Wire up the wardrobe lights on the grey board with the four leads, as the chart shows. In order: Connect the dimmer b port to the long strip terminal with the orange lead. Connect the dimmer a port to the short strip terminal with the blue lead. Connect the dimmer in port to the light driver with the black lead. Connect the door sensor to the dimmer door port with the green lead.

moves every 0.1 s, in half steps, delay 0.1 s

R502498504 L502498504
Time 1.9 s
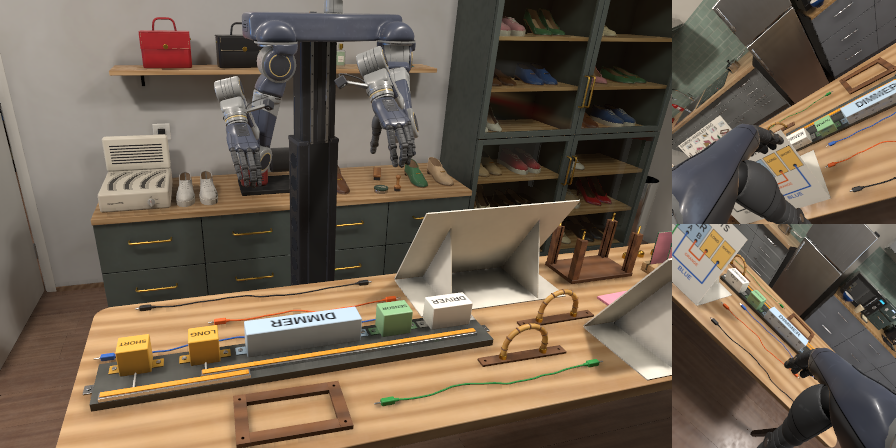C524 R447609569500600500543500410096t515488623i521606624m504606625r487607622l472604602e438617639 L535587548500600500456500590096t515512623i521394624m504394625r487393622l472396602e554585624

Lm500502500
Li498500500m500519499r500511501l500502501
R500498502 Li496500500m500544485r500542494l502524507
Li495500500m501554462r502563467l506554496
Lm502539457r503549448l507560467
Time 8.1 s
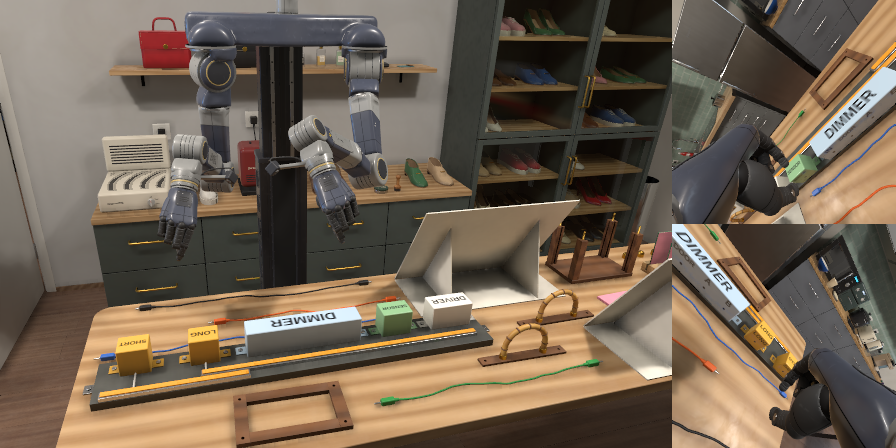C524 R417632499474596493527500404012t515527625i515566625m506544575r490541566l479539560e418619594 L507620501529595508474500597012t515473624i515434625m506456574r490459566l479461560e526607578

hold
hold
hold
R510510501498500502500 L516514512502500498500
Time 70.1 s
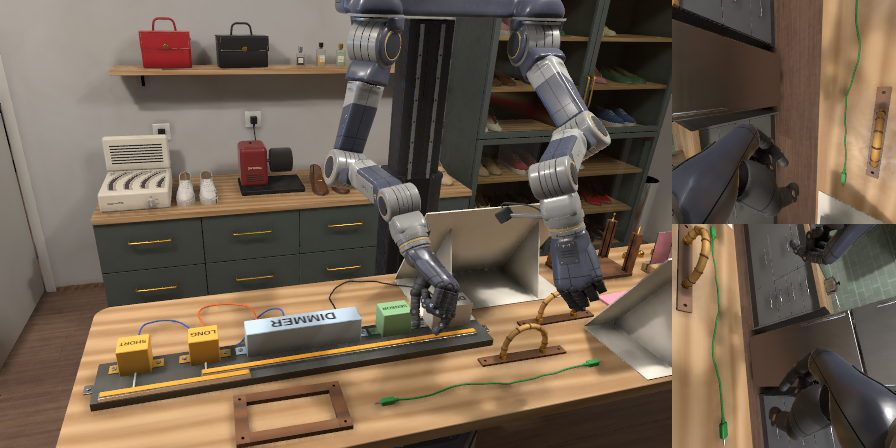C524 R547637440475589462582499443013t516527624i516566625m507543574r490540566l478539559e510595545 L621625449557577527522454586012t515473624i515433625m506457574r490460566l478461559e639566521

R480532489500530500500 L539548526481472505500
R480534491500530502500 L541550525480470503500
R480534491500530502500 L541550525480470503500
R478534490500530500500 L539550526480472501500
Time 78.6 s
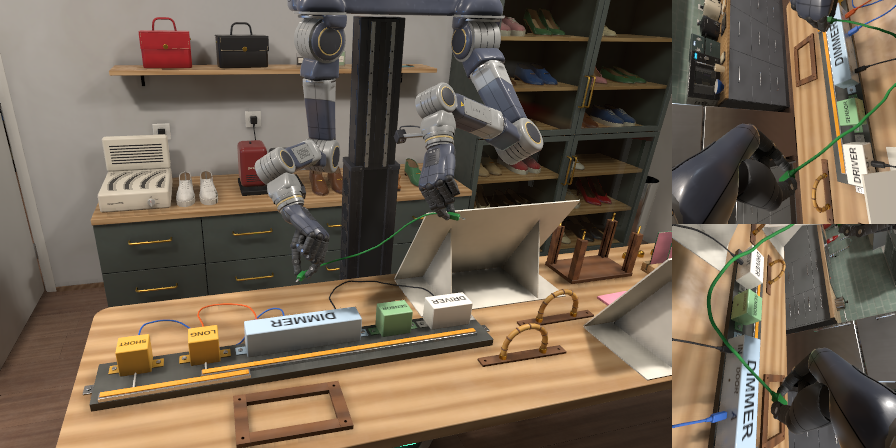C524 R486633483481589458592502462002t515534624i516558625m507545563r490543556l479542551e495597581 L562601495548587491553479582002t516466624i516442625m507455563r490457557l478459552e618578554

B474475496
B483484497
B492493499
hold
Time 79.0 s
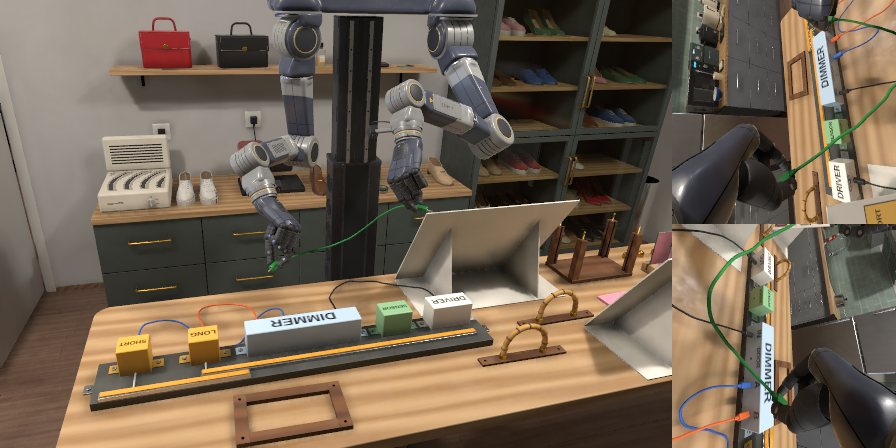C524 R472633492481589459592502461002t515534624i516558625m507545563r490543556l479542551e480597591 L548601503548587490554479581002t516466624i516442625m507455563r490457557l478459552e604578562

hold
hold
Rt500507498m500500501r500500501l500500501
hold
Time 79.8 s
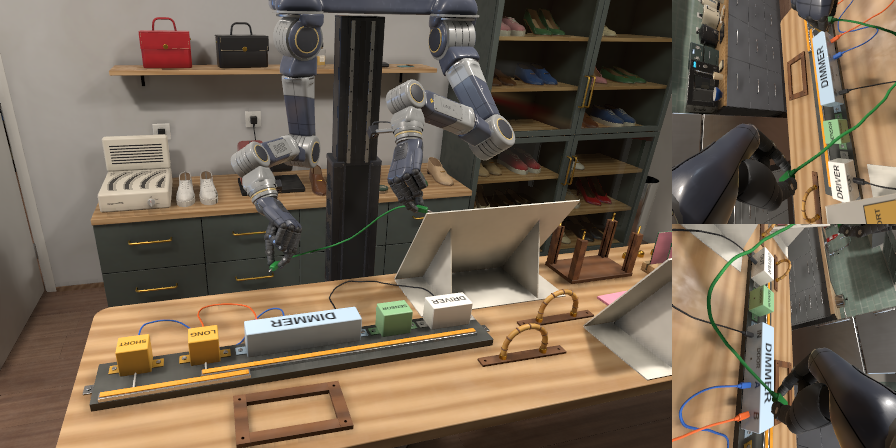C524 R473633492480589459592502461002t515535624i516558625m507545564r490543557l478542552e480597591 L549601503548587490554479581002t516466624i516442625m507455563r490457557l478459552e603578563

hold
hold
R509502506500492500500 L489504506502508500500
R522506506500484500500 L477514509502518498500
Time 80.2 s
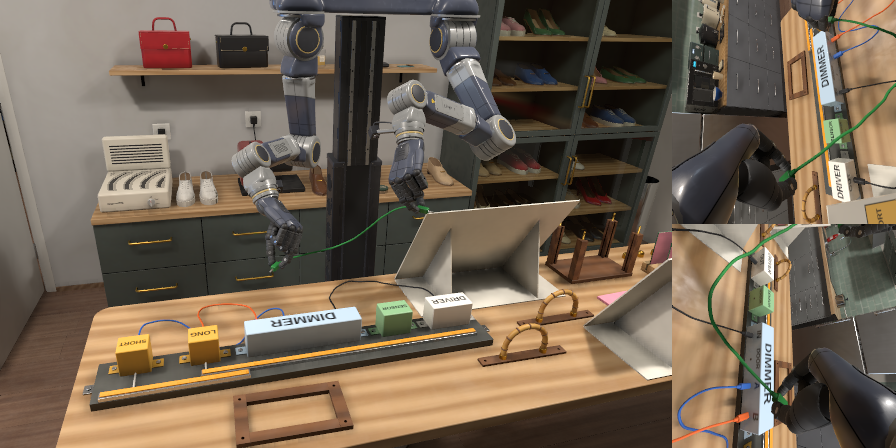C524 R474633492481589459592502462002t515535624i516558625m507545564r490543557l478542552e480597591 L549602502548587490555479581002t516466624i516442625m507455563r490457557l478459552e603577563

R532514506500474502500 L470530511504528497500
R537522509500468502500 L468548511505534497500
R535532509500466502500 L468566513503536495500
R533538509500466500500 L470578512503536495500i501507498
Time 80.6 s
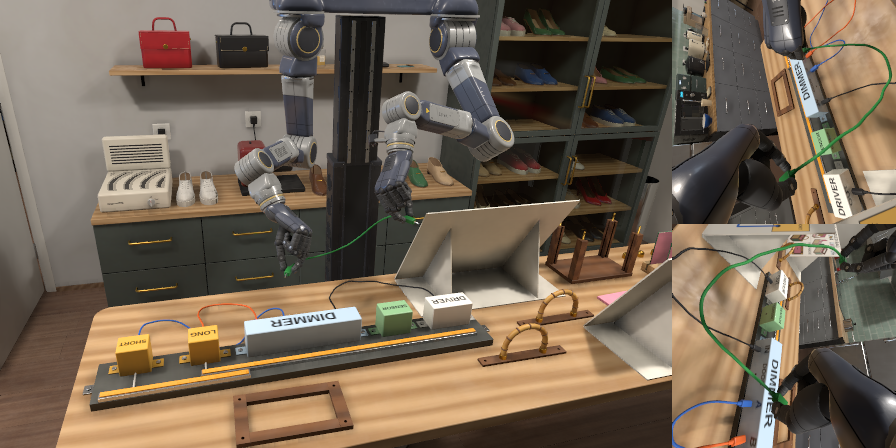C524 R481637493489589456598504482002t515535624i516558625m507545564r490543557l478542552e478597590 L542610504547586482571475566002t516466624i516442625m507455563r490457557l478459552e603579564

R528544508500468500500 L474588512503534495500t501491497i502509497r500500499
R524548507500468502500 L476598511504534497500t501490497i502511496l500499499e501510516
R522550506500472502500 L479602508504530497500t501488497i502512496
R519552502500476500500i501493498r500500499 L486602503501526496500t501487496i502514495
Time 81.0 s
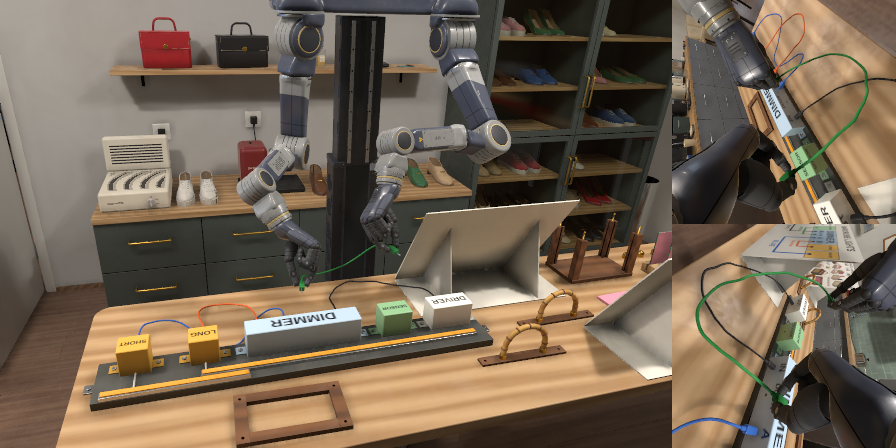C524 R487647494499589455600505507002t515535624i516558625m507545564r490543557l478542552e473597587 L536631505545585473584470545001t516465624i516443625m507455563r490457556l478458551e603582568

R516552499500478500500i501494498 L488604502502524498500t501485495i502515494
R512550498498480500500i501493498 L494602499500522498500
R507544496498486500500t500509497i501491497m500500499 L497590496500516500500
R505536495500490500500t500507498i501493498l500500499 L499574494500510500500
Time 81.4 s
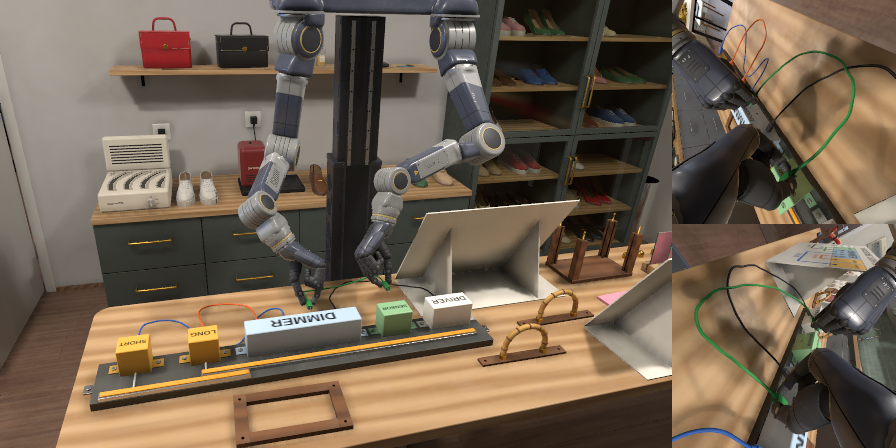C524 R491659493506589455597505522001t515535624i516558625m507545564r490543556l478542552e467596582 L534654505542584466590467530001t516465624i516443625m507455563r490457556l478458551e599584569

R505526495500494500500t500506498i501494498 L501554496500508500500
R504516497500496500500t501506498 L502536498
R502506500l501500500 L502516500
R500500502m500500501 Lt501491497i502510496
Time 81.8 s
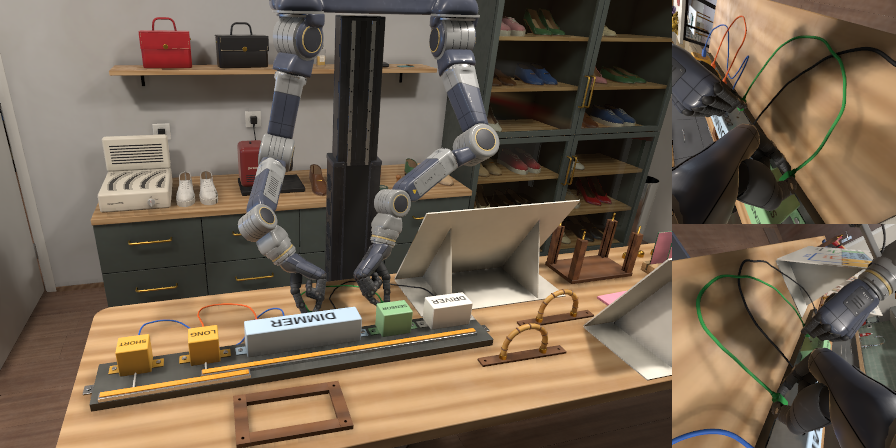C524 R491665492508589455596505527001t514535624i516558625m507545563r490543556l478542551e464595577 L534664503541584464591466525001t516465624i516443625m507455563r490457556l478458551e596584568

Lt501495498i501506498
hold
hold
Ll500500501
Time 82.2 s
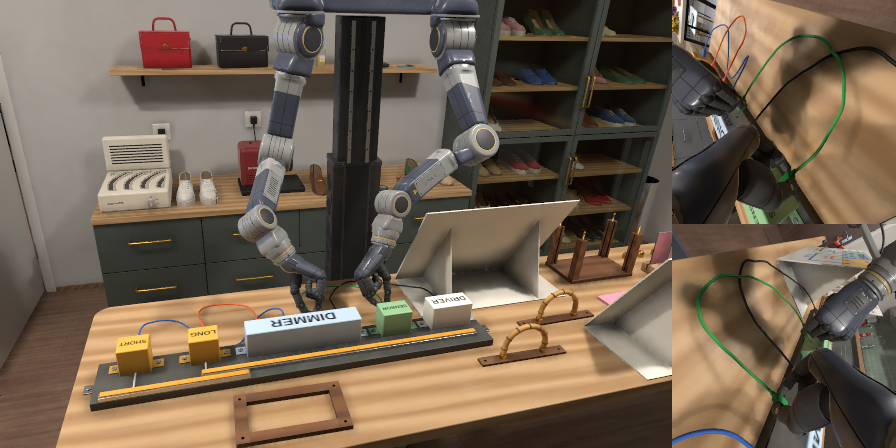C524 R491665492508589455596505527001t515535624i516558625m507544564r490543556l478542551e464595577 L534665503541584464591467526002t516466624i516443625m507455563r490457556l478458551e595584568

hold
L500498500
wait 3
R502498500 L502498502
R505498497498504502500 L504498499502496502500
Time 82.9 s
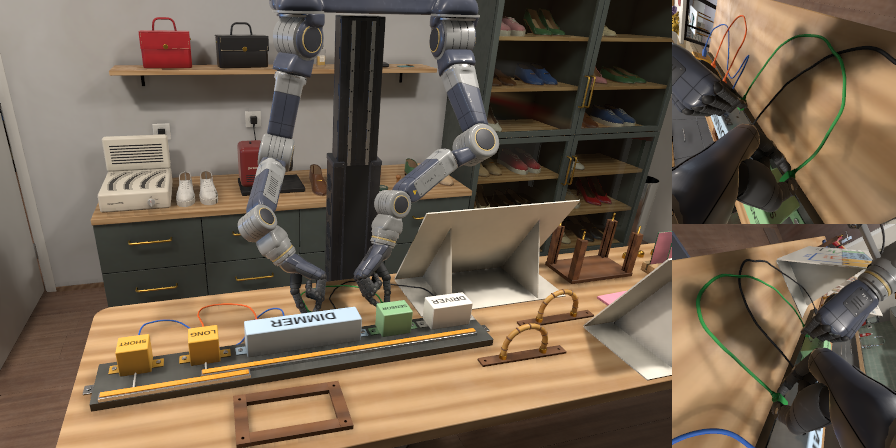C524 R491665492508589455596505527001t515535624i516558625m507544564r490543556l478542551e464595577 L534665503541584464591467526002t516466624i516443625m507455563r490457556l478458552e595584568

R507496492 L505498495504494501500e497492484
R507496492500502500500 L505500493
R503498493 L503500493
R503498493 L503498493
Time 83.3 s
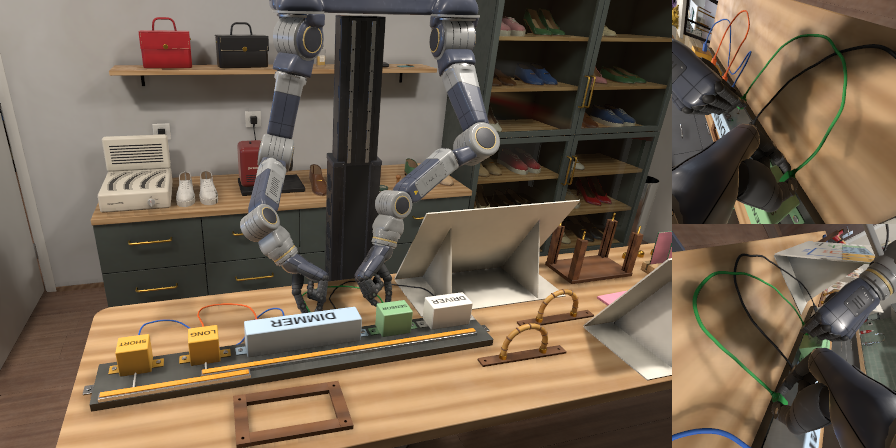C524 R492664490506589455597506525001t515535624i516558625m507544564r490543556l478542551e464595576 L534665502541585467590467527002t516466624i516443625m507455563r490457556l478458552e595583566

R502498491 L504498491
R504498491 L506498491t499493499i501507498
R504498489t500508498i501492498 L508498488t499491498i501509497
R504498489i501491497m500500499 L506500489t499494498i501506498l501500500
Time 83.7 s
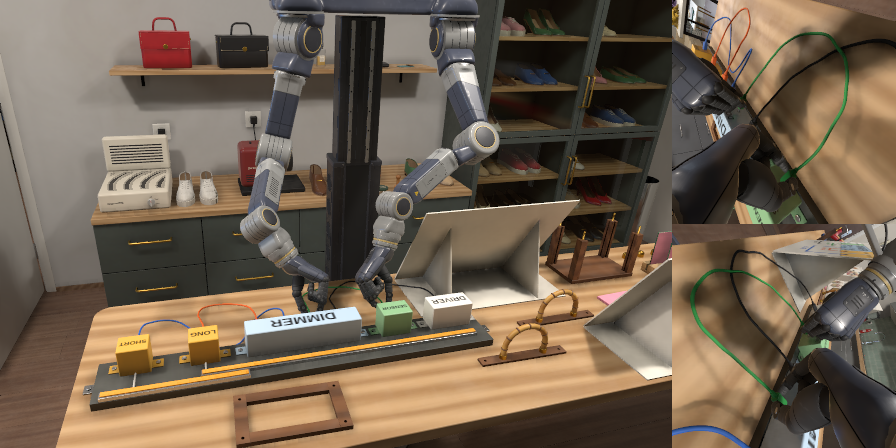C524 R493664488506589455597506524001t515535624i516558625m507544564r490543556l478542551e463595574 L535665500541585467590467527002t516466624i516443625m507455563r490457556l478458552e595582565

Rt500506498i501494498 Lt500494498
Ri501493498
Lt500492498i501507498
Rt500507498 Lt500491497i501509497
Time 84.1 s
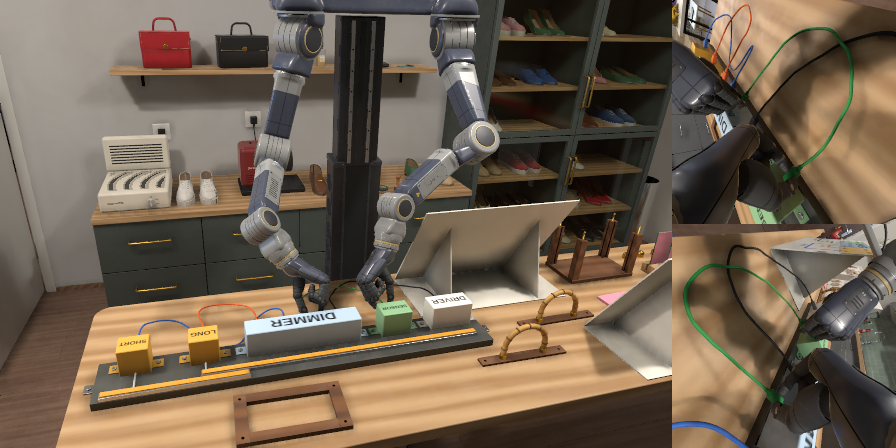C524 R493664487506589455597506524001t515535624i516558625m507544563r490543556l478542551e462594573 L535665499541585467590467527002t516466624i516443625m507455563r490457556l478458551e594582564

R500498502t500506499i501494498 Lt500489497i501510496
R499498506m500500501 L501500506t500490497
R500498510t500506498 L498498511t500489497i502512496
R499500515t500507498 L497498515t500492498i501509498l500500499
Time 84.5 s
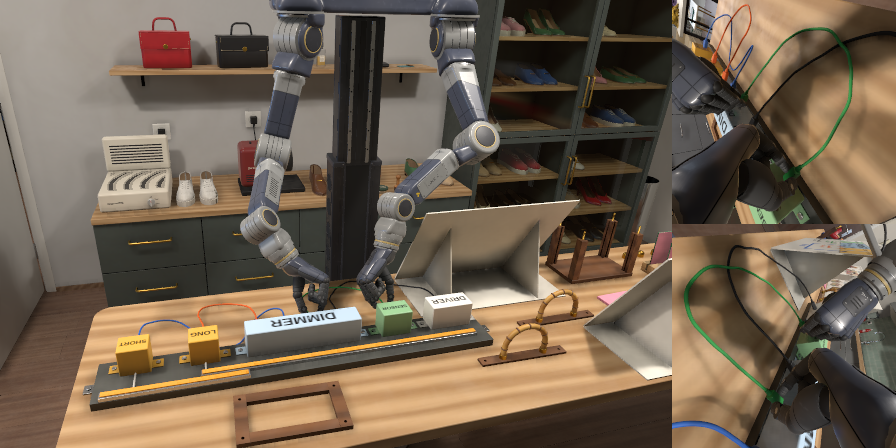C524 R493664487506589455597506524002t515534624i516558625m507544563r490543556l478542551e462594573 L535665499541585467590467527001t516466624i516443624m507455563r490457556l478458551e594582565

R499498513 L497498515t501494498i501506498
R500498508
R501498504500500502500 Ll500501501
hold
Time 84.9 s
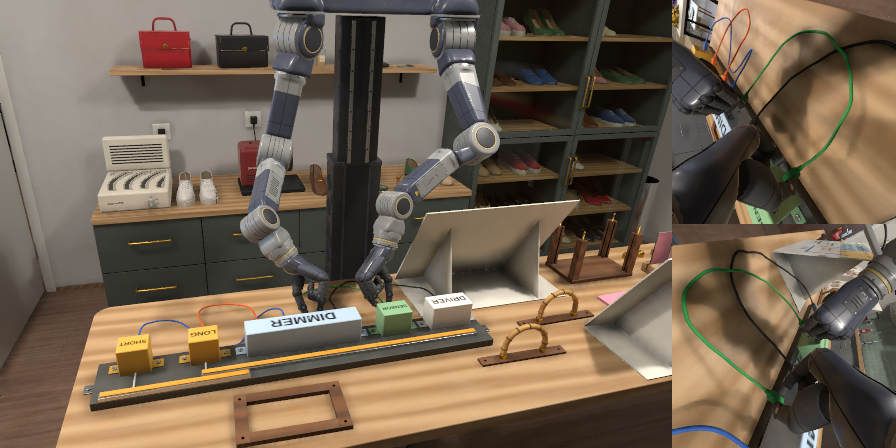C524 R493664489506589455597506524001t515535624i516558625m507544564r490543556l478542551e463595575 L535665501541585467590467527002t515466624i516443625m507455563r490457556l478458551e595583566

hold
R499506515502500500500
R496512528504502501500
R493512534505504503500
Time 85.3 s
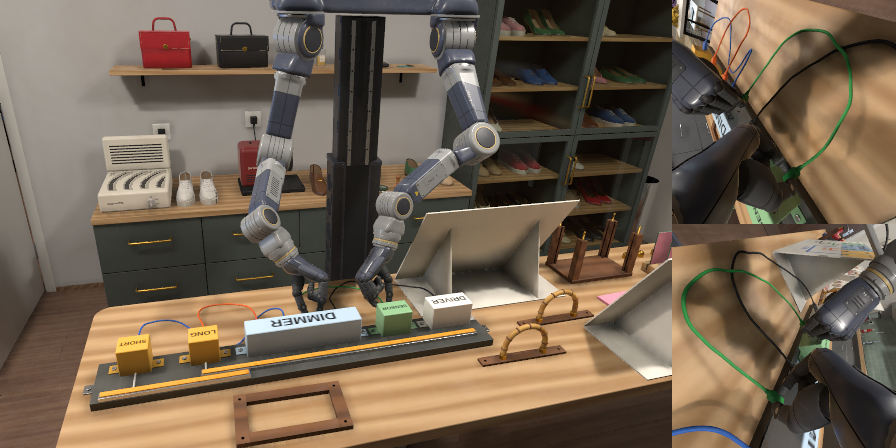C524 R492665490506589456597506524001t515535624i516558625m507544564r490543556l478542551e463595576 L535665501541585467590467527002t516466624i516443625m507455563r490457556l478459552e595583566

R493512534505504503500
R494512532507504503500
R494512530507502503500
R494514530506504501500
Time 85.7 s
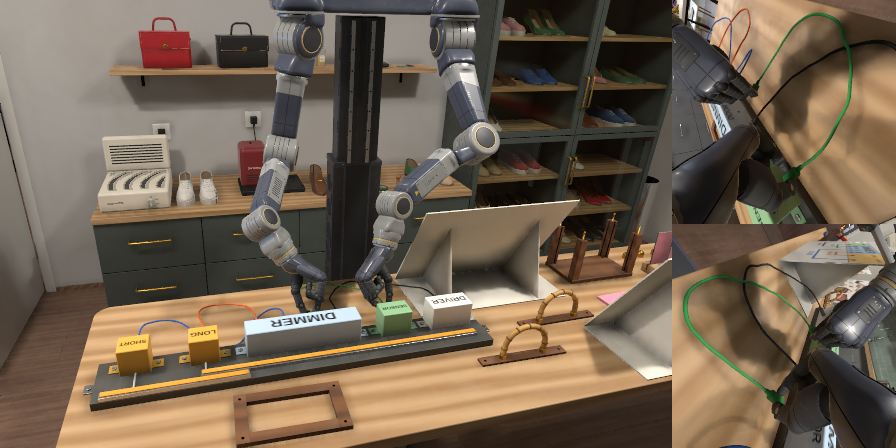C524 R491668497503591459597507522001t515535624i516558625m507544564r490543556l478542551e467596581 L535665501541585467590467527002t516466624i516443625m507455563r490457556l478459552e595583566

R494514528506504501500
R496514519
R498514509t501505499i501495499
R500508502t500502500i500498500
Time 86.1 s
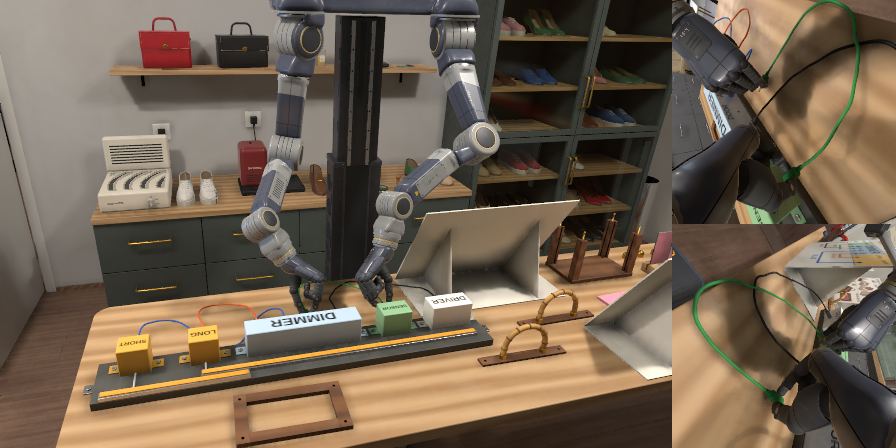C524 R489672502502593463598506520001t515535624i516558625m507544564r490543556l478542551e470597584 L535665501541585467590467527002t516466624i516443625m507455563r490457556l478459552e595583566

Rt500499500i500501500
R502500502t500498500i500502500
Rt500497500i500503500
hold
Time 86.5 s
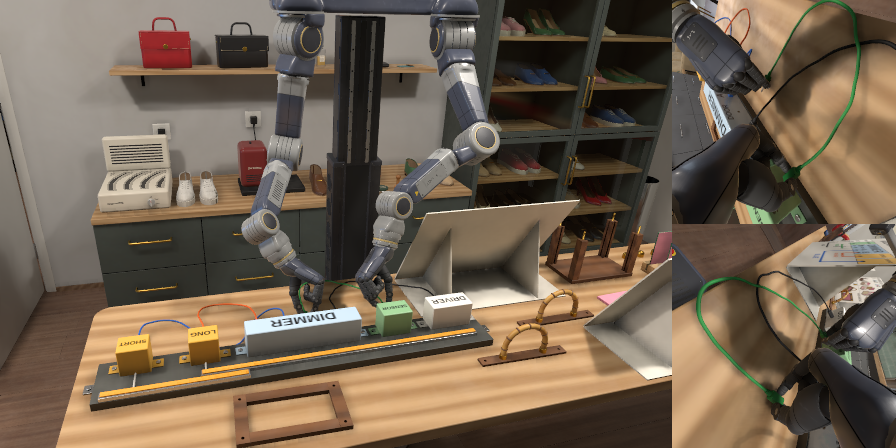C524 R489673502502593463598506520004t514533624i516559626m507544564r490543556l478542551e469597583 L535665501541585467590467527002t516466624i516443625m507455563r490457556l478459552e595583566

Ri499503500m500500501r500500501l500500501
Rm500501504r500498503l500499503
Rt500499500m500500505r500499503
Ri500501500m500500503r500498506l501498505
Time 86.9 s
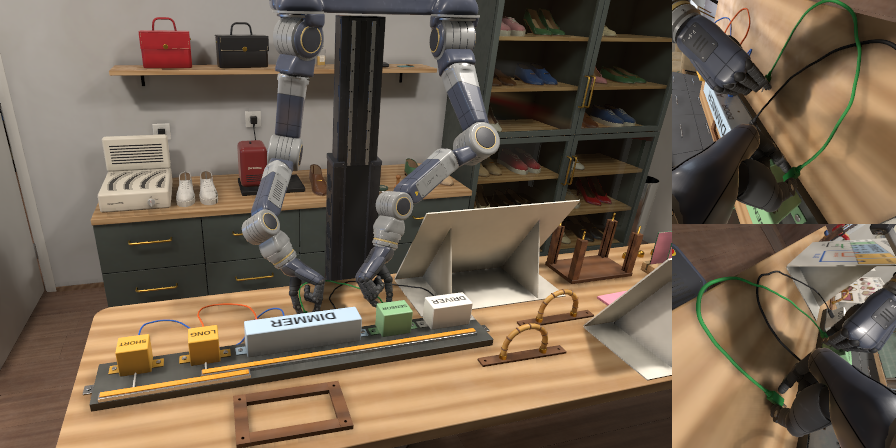C524 R489673502502593463598507520008t514531624i515563626m507545565r490542558l478541552e469597583 L535665501541585467590467527002t516466624i516443625m507455563r490457556l478459552e595583566

R499500504498498498500t501499500m499498505r500499504l500500503
R494502511490492492500r500500503l500500503
R489504517484486483500t501501500i500498500m500500505r500500504l500499503
R490506512489490486500t500506499i500494499m500501502r500499502l501499502
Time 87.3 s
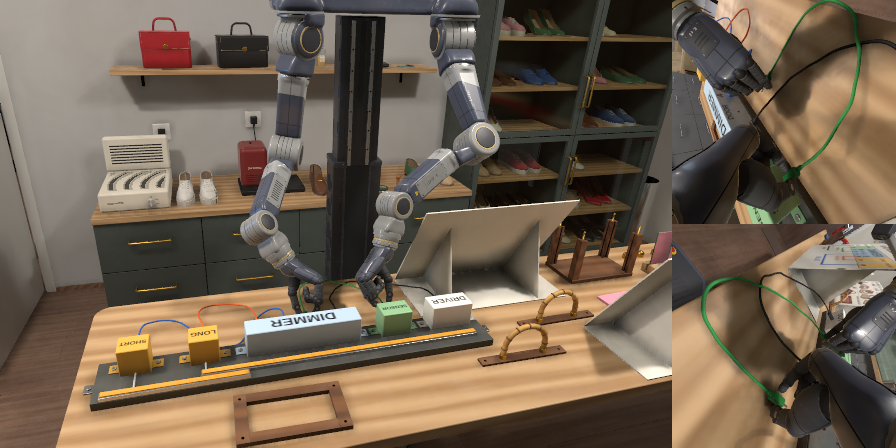C524 R489673503505592460597505523008t515530624i515564626m506543571r490541563l478540557e470597584 L535665501541585467590467527002t516466624i516443625m507455563r490457556l478459552e595583566

R497506505t500510497i501490497m500501498r500500499l501500499
R501506504t500501500i500499500m500500501r500500501l500500501
Rt500497501
Rt500498501i500499500
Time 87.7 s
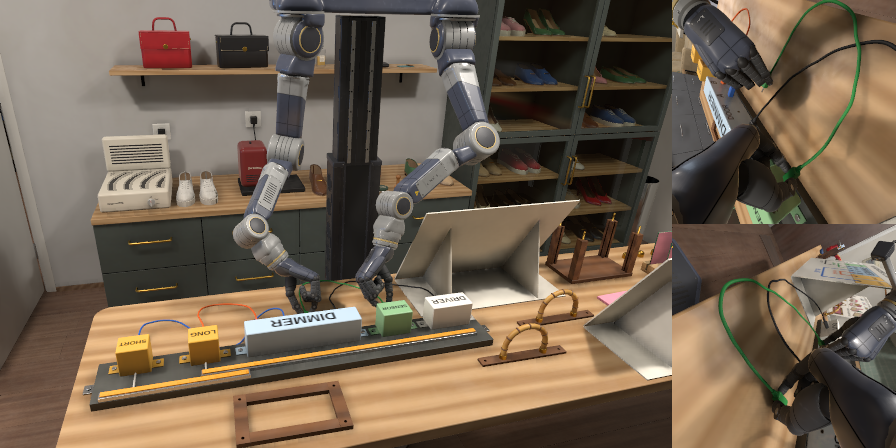C524 R488674504513589456596499527002t515535623i516560625m506544572r490541564l479539558e470597584 L535665501541585467590467527002t516466624i516443625m507455563r490457556l478459552e595583566

Rt501507498i501492498m500500499r500500499l501500499
Rt502514496i503486495m500500497r500500497l501500497
Rt502515495i503483494m500500497
Rm500500497r500500497l501500497
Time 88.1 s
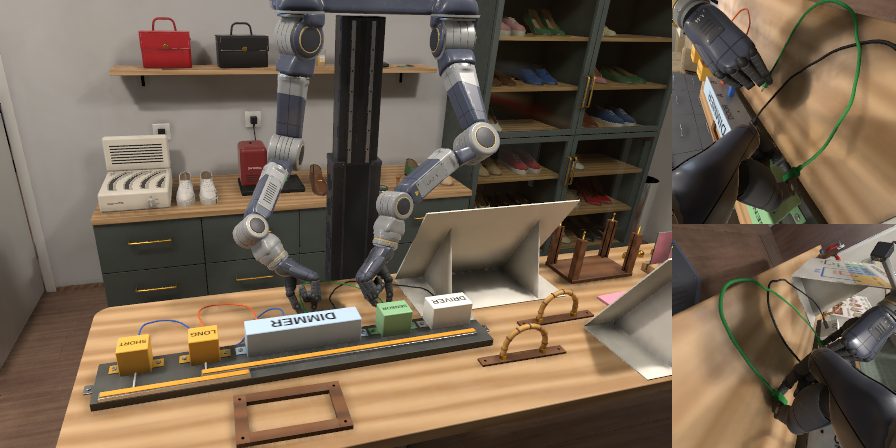C524 R488673504513589456596499527000t515537623i516560625m507544573r490540565l479539558e470597584 L535665501541585467590467527002t516466624i516443625m507455563r490457556l478459552e595583566

Rm500500497r500500497
Rm500500497r500500497l500500498
Rm500500497r500500497l500500498
hold
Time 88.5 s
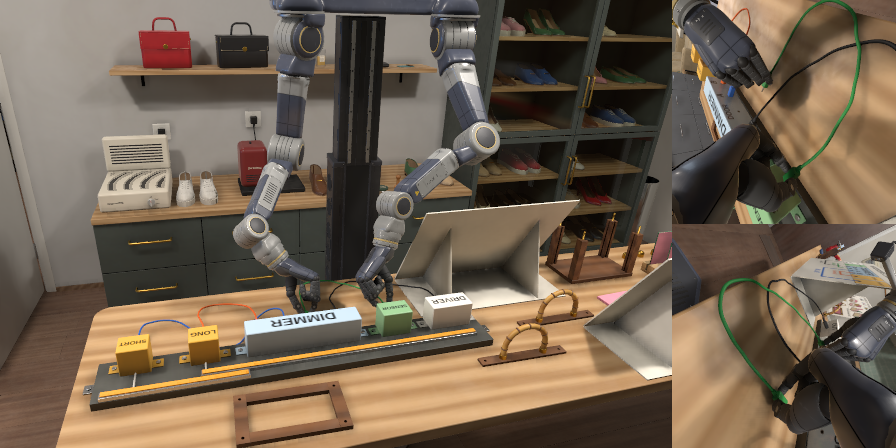C524 R488674504513589456596499527000t515537623i516559625m507544568r490540561l479539555e470597584 L535665501541585467590467527002t516466624i516443625m507455563r490457556l478459552e595583566

R498500500t501512496m500500497r500501497l500501498
R501480496500500502500
R507458486498500502500m500500497e495500503
R513458465497500505500t501508497i502490496r499501498l500501499
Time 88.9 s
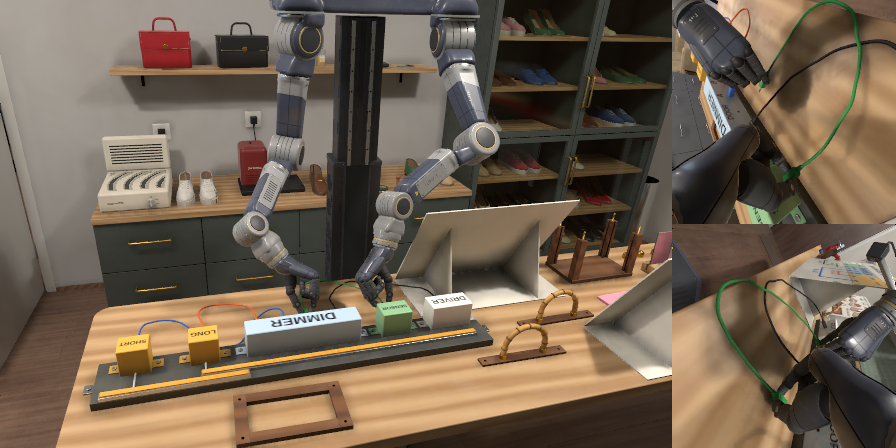C524 R488671503513589456596500527000t515537623i516559625m507544565r491541558l479540552e470597584 L535665501541585467590467527002t516466624i516443625m507455563r490457556l478459552e595583566

R516472450498500509500t500504499i501494498m500501498
R515482454498500509500r499501499l500501499
R511490467499500506500t501507498i501493498r500501500
R505494485t501506498i501495499
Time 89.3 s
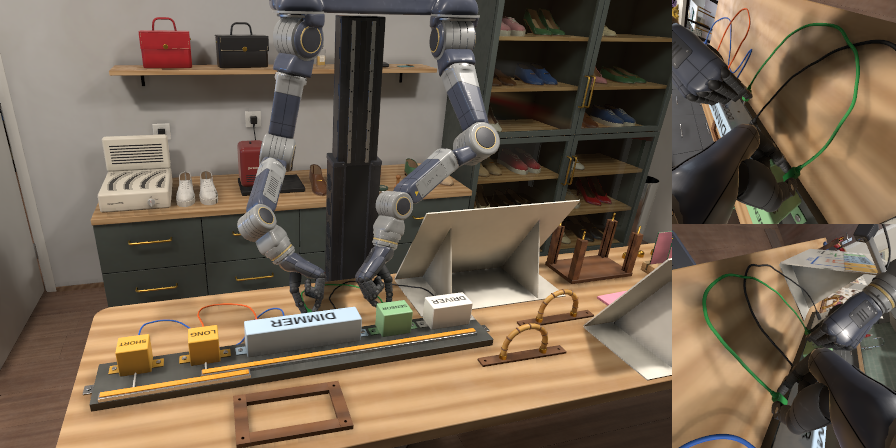C524 R491665493508589455596505527002t515535624i516558625m507545563r490542556l478541551e464596579 L535665501541585467590467527002t516466624i516443625m507455563r490457556l478459552e595583566

R502496498
Ri500494498
Ri500493498
L502500502502500500500
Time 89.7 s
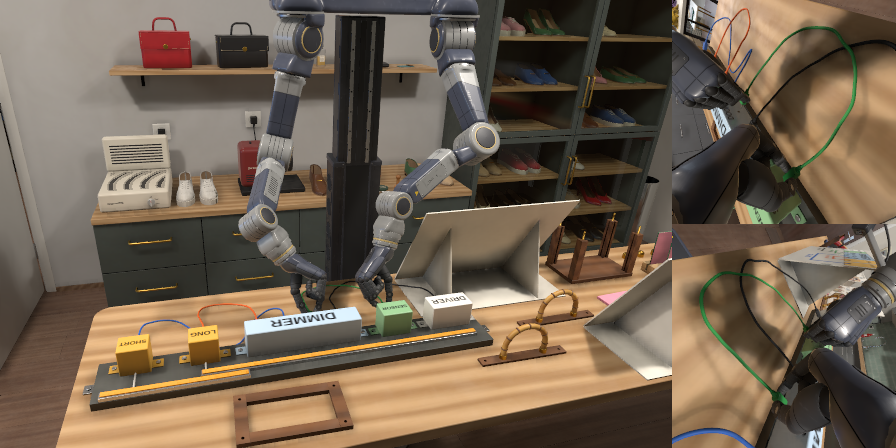C524 R491665492507589455596506527001t515536624i516559625m507545563r490542556l478541551e463595577 L535665501541585467590467527002t516466624i516443625m507455563r490457556l478459552e595583566

L502500502509496502500
L500498502515492505500
L498496502511494504500
hold
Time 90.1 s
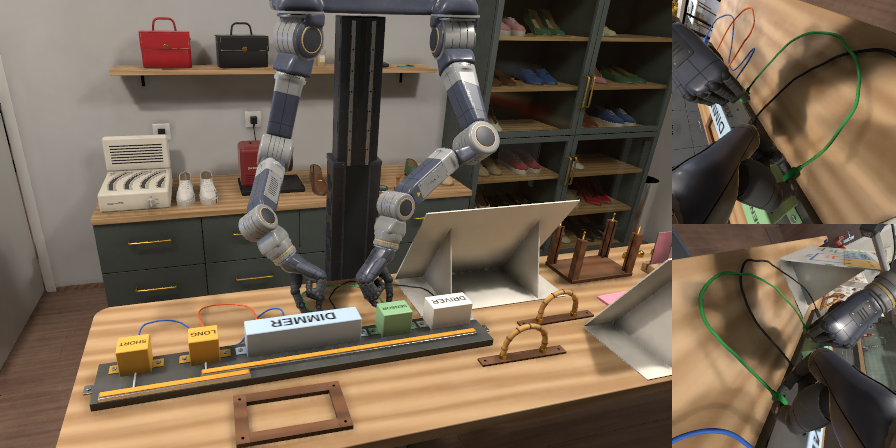C524 R491665492507589455596506527001t515535624i516559625m507545563r490542556l478541551e463595577 L535665501541588475590466528002t516466624i516443625m507455563r490457556l478459552e594582564

hold
hold
R504498499500502500500 L502498500
R505496493 L501498496
R504496491498504500500 L501498494
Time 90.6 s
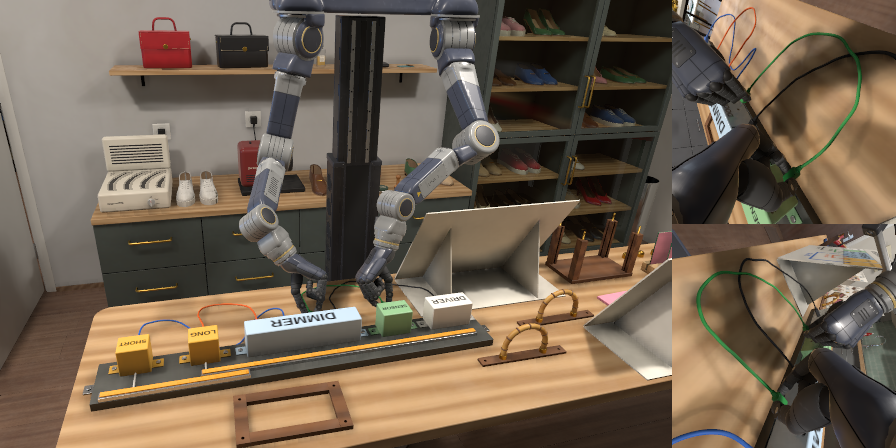C524 R492665491507589455596506526001t515535624i516559625m507545563r490542556l478541551e463595577 L535665501541588476590466528002t516466624i516443625m507455563r490457556l478459552e594581564

R504498491 L501498496
R505498493 L503498495
R503496493 L505500493
R503496493 L505500493
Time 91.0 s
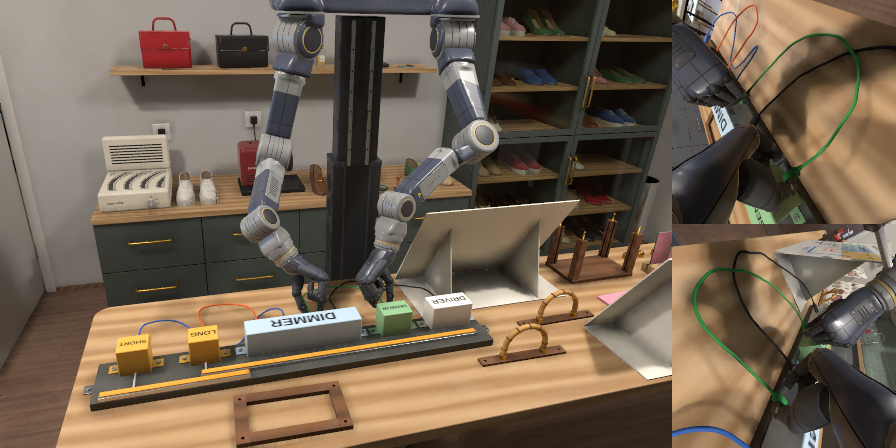C524 R492664489506589454597506525001t515535624i516559625m507545563r490542556l478541551e463595576 L535664499541588476590466528002t516466624i516443625m507455563r490457556l478459552e593581563

R504498491 L504498491
R504498489500500500500t500507498i501493498m500500501 L506498489t500492498i501508497
R504498489t499506498i501494498 L507500486t500490497i502510496
R503498493t499507498i501493498 L506500491t500488497i502512496l501499499
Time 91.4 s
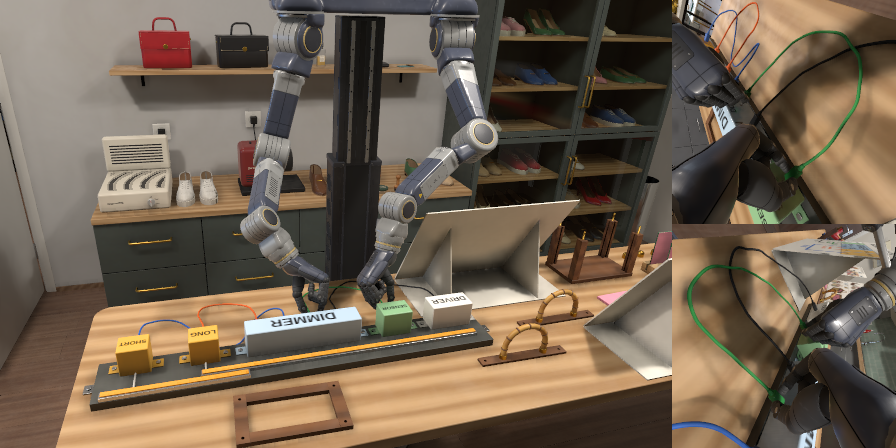C524 R493664487506589454597506525001t516535624i516559625m507545563r490542556l478541551e461594573 L535665497540588476590466528002t517466624i516444624m507455563r490457556l478459552e592580562

R500500502t500506499i501494498 L502500502500500500500t500486496i502513495
L503500504t500485495i502513495
hold
hold
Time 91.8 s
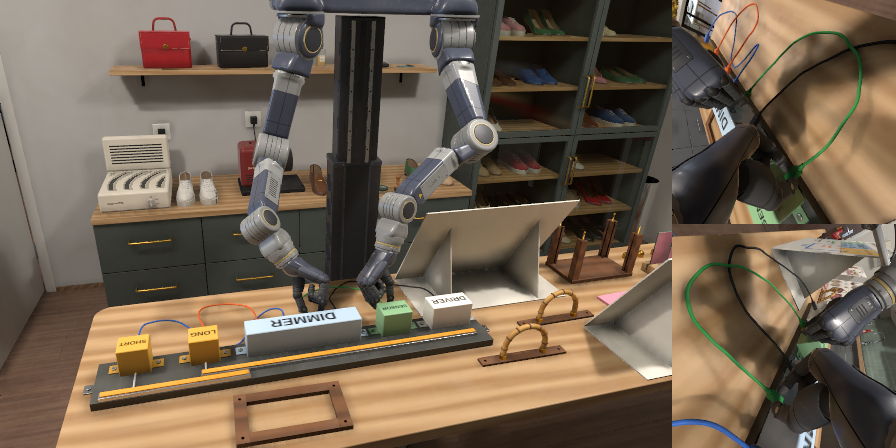C524 R493664487506589454597506525001t515535624i516559625m507545564r490542556l478541551e461594573 L535665498540588476590466528001t516466624i516444624m507455563r490457556l478458551e592580562

Li502514494
hold
hold
hold
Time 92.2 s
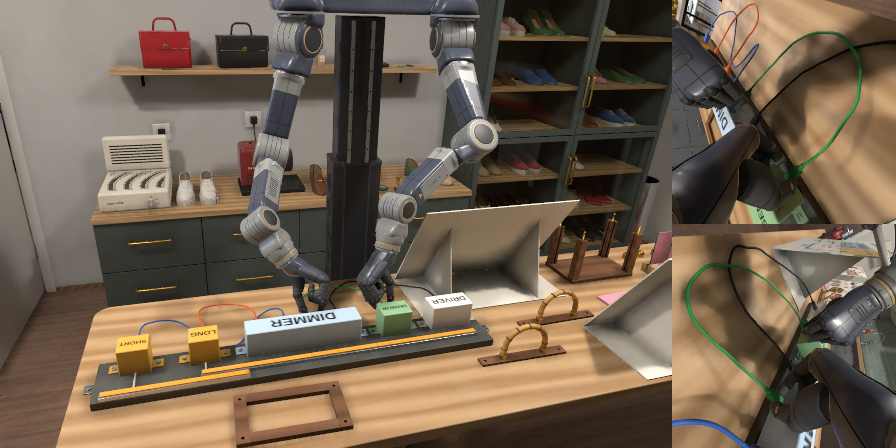C524 R493664487506589454597506525001t515535624i516559625m507545564r490542556l478541551e461594573 L535665498540588476590466528001t516466624i516444624m507455563r490457556l478458551e592580562

hold
hold
hold
hold
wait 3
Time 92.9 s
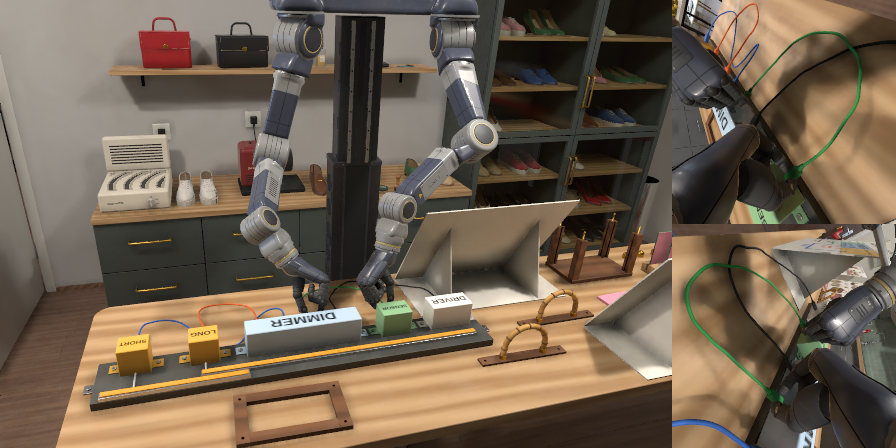C524 R493664487506589454597506525001t515535624i516559625m507545564r490542556l478541551e461594573 L535665498540588476590466528001t516466624i516444624m507455563r490457556l478458551e592580562

R499500506 L504498499500498500500
R498500511
R498498511
R500498510
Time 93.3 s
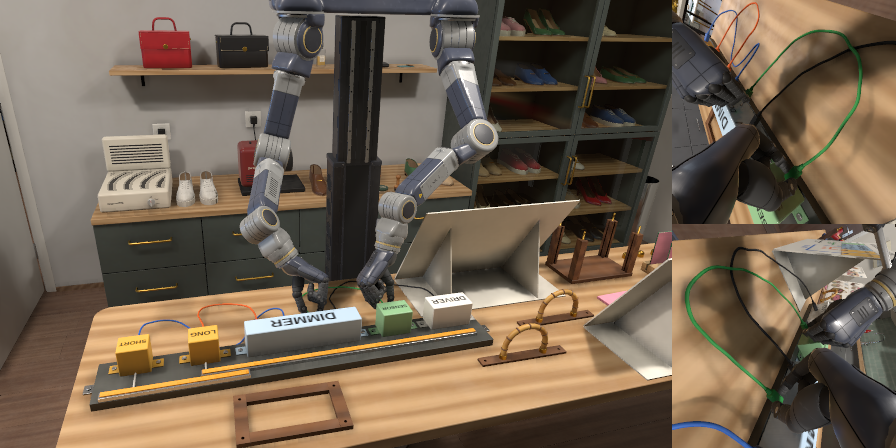C524 R492664488506589454597506525001t515535624i516559625m507545564r490542556l478541551e462595574 L535664498540588476590466528001t515466624i516444624m507455563r490457556l478458551e592580562

hold
R501498504
hold
hold
hold
